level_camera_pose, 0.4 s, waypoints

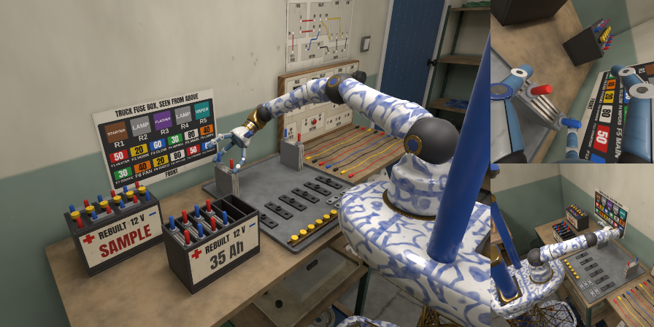R -112 484 1021, -68 49 -55, -74 -44 51, 129, tips 0 -73 146, 62 36 147, -63 36 147. Base. Camera 666, -2 45 90, 100 4 0
R472621505432549445426456551129t500500500i500500500m500500500 B500500500

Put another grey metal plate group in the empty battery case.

R472621505432549445426456551105t500514500i489494500m511494500
